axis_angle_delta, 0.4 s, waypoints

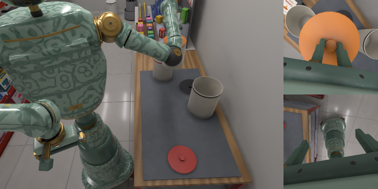R 408 -39 445, 0 0 -100, 0 -100 0, 110. L -106 664 438, -7 32 -94, 98 22 0, 27. Base. Camera 735 101 982, -64 25 -72, 39 92 -4

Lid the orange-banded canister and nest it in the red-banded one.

right position: 0.0 -0.1 0.0
left position: -15.2 1.2 -2.2; rotation: -0.06 -0.01 1.00 15.7; gripper: 0.0
base: 0.0 0.0 0.0
